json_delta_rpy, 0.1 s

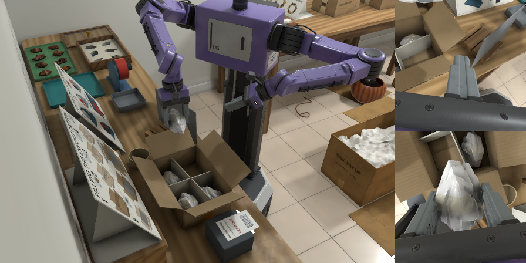R 575 33 258, 8 11 -99, 79 -62 -1, 60. L 413 155 266, 34 -77 -54, -92 -40 0, 0. Base. Camera 1395 614 1013, -67 -40 -62, -52 85 0

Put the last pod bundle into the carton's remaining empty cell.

{"right": {"grip": 0.62}, "base": {"forward": 0.0, "left": 0.0, "turn_left": 2.0}}
